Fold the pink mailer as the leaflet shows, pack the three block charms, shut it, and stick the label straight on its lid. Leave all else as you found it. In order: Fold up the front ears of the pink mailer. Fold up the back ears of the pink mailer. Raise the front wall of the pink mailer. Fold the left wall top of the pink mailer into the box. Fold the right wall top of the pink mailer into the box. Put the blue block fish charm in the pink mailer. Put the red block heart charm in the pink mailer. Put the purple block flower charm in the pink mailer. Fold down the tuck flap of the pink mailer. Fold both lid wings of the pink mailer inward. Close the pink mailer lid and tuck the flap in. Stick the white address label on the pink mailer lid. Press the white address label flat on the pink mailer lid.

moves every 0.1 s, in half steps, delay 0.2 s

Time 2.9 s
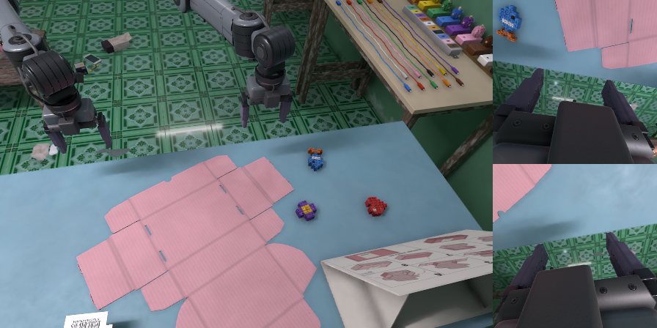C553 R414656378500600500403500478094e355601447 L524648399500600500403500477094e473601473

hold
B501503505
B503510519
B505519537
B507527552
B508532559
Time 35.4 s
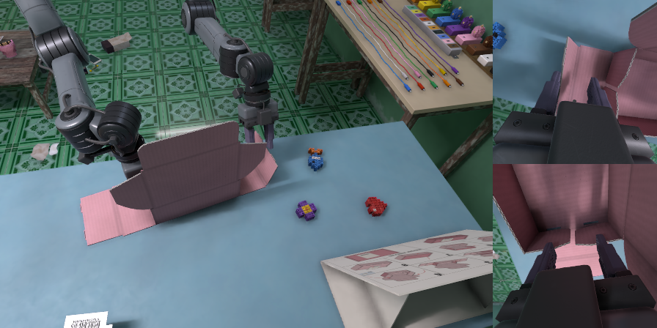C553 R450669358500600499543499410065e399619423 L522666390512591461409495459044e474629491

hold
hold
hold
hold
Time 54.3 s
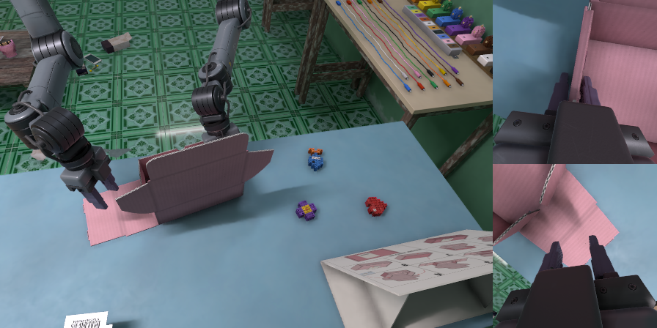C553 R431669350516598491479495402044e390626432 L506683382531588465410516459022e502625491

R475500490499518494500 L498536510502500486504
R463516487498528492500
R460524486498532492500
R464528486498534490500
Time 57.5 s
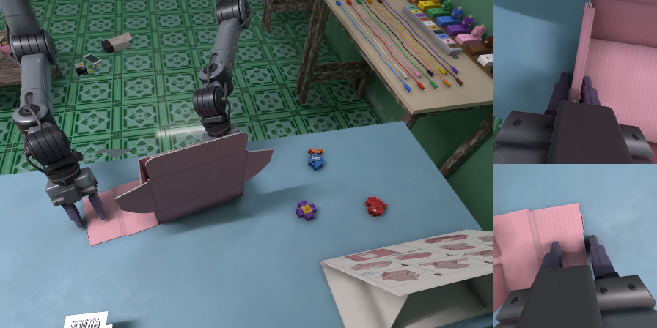C553 R419685343524590463409507459044e365633445 L506684382530589465410515460022e501625491

R524464517
R533454522
R544450528
R555452532
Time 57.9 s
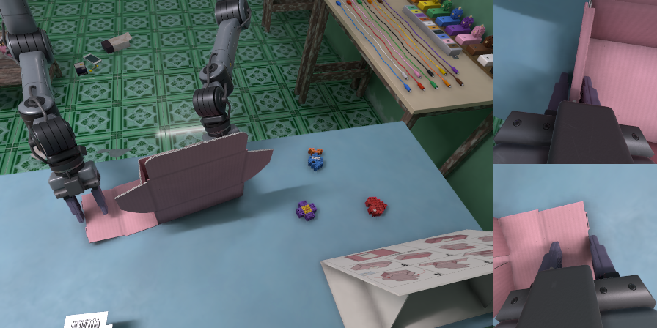C553 R421678344522589460409505460046e365633446 L506684382530589466410515460022e501625491

R566460537
R561472535
R507486510
R448494483 L497526508
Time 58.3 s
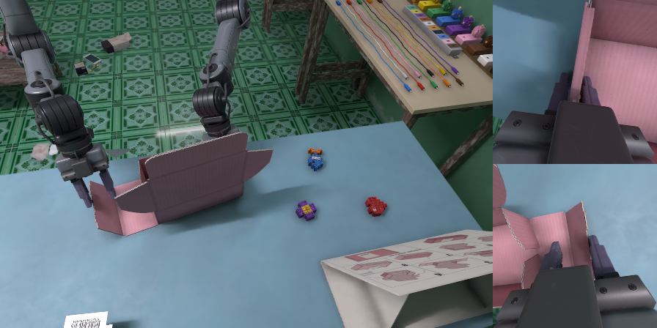C553 R432667349523589460409505459044e366632443 L506684382530589466410516460022e501625491

R448498483
hold
hold
hold
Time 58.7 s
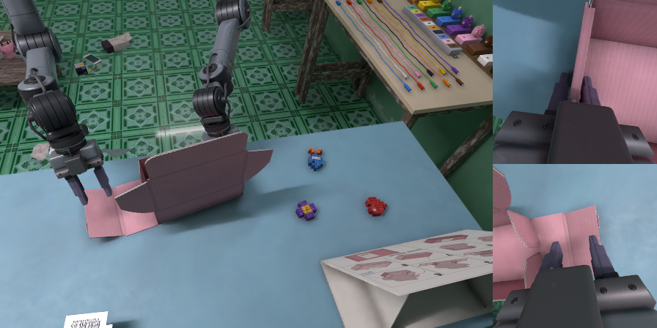C553 R426665347524589461409507459044e370633447 L506684382531589466410516460022e501625491

hold
hold
R498500501
R499498498
hold
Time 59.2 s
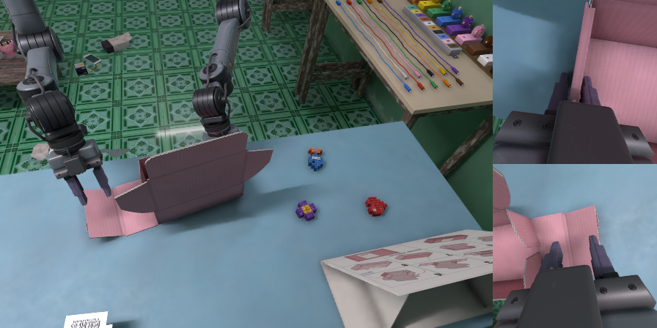C553 R426665347524589461409507459044e370633446 L506684382531589466410516460022e501625491

hold
R497502504
hold
R495504503
R471528494
R443558483
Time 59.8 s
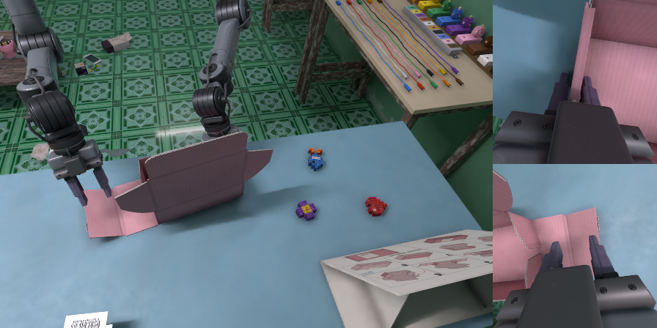C553 R427665346524589461409507459044e371633446 L506684382531589466410516460022e501625491

R448582485
R475592494
R503554507
R524498517500500500496
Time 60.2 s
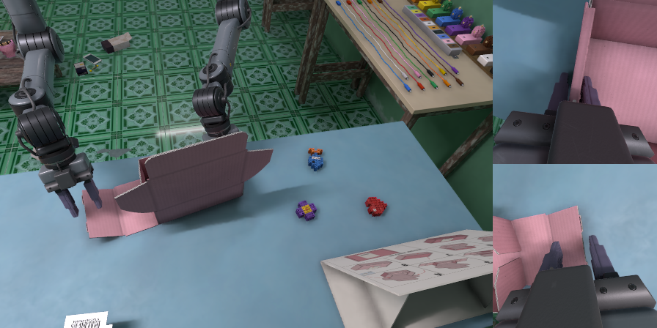C553 R418678343524589462409507459044e368633447 L506684382531589466410516460022e501625491

R540456523
R550434527
R549448528
R531478519
